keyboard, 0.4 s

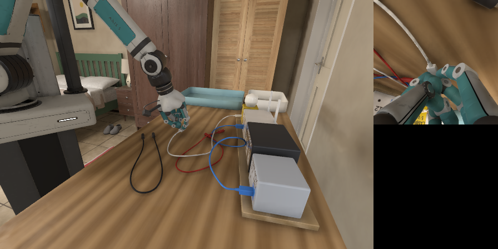R -21 285 644, 33 93 14, 30 -24 92, 24, tips 0 32 89, 9 2 142, -3 -11 124, 8 -14 107, -12 -6 145. Base. Camera 1162, 0 40 92, 100 -1 0

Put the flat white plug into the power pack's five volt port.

> a3 f10 w12 q7 j1 z7
